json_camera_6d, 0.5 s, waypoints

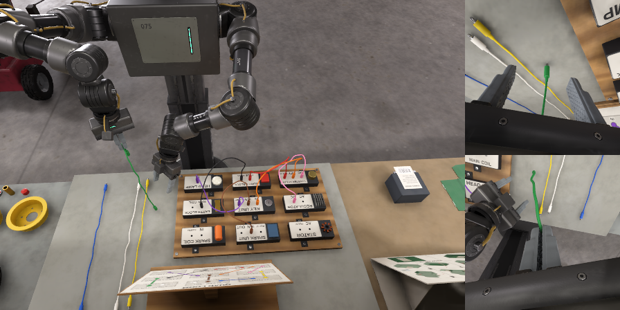R -351 -32 891, 0 62 79, -88 37 -30, 3. L -273 113 1092, -28 80 53, 75 53 -40, 70. Base. Camera 1032, 0 -62 -79
{"right": {"position": [-0.351, -0.032, 0.891], "rotation": [0.476, 0.694, -0.541, -0.879, 0.373, -0.296], "gripper": 0.003}, "left": {"position": [-0.273, 0.113, 1.092], "rotation": [0.602, -0.279, 0.748, 0.747, 0.528, -0.404], "gripper": 0.070}, "base": [0.000, 0.000, 0.000]}

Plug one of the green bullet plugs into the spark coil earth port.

{"right": {"position": [-0.351, -0.032, 0.891], "rotation": [0.476, 0.694, -0.540, -0.879, 0.373, -0.296], "gripper": 0.000}, "left": {"position": [-0.285, 0.133, 1.113], "rotation": [0.602, -0.272, 0.751, 0.747, 0.525, -0.408], "gripper": 0.070}, "base": [0.000, 0.000, 0.000]}
